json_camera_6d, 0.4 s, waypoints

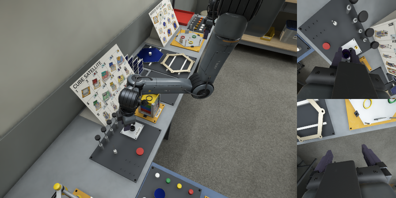R 444 -492 1314, 0 65 76, 43 -69 59, 94. L -110 126 834, -17 62 77, -36 -76 54, 28. Base. Camera 862, 0 -65 -76
{"right": {"position": [0.444, -0.492, 1.314], "rotation": [-0.904, -0.329, 0.275, 0.429, -0.687, 0.586], "gripper": 0.094}, "left": {"position": [-0.110, 0.126, 0.834], "rotation": [-0.919, 0.184, -0.348, -0.357, -0.762, 0.540], "gripper": 0.028}, "base": [0.000, 0.000, 0.000]}

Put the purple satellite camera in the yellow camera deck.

{"right": {"position": [0.444, -0.492, 1.314], "rotation": [-0.904, -0.329, 0.274, 0.429, -0.687, 0.587], "gripper": 0.094}, "left": {"position": [-0.040, 0.017, 0.908], "rotation": [-0.961, 0.001, -0.277, -0.177, -0.770, 0.612], "gripper": 0.000}, "base": [0.000, 0.000, 0.000]}
